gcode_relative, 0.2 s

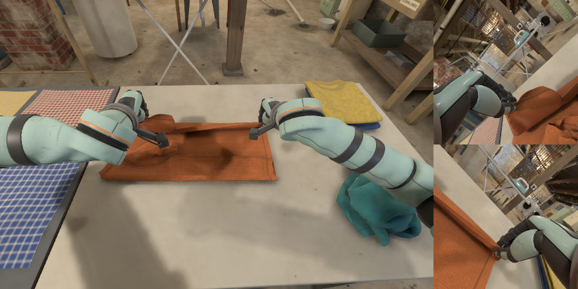R 619 -161 44, 28 0 -96, 96 0 28, 0, tips 13 31 105, 18 43 106, 4 43 106. L 590 151 106, 47 4 -88, -88 -8 -47, 0, tips 13 -32 105, 20 -42 105, 4 -41 106. Base. Head -3 35. Camera 219 -5 442, 63 -4 -78, -5 -100 1

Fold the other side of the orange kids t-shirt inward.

T1 G91 G1 X-3.9 Y0.1 Z-1.2 A0.1 B1.3 C0.0 S0.0
T2 G91 G1 X-14.1 Y0.1 Z-6.6 A0.2 B-0.9 C0.0 S0.0
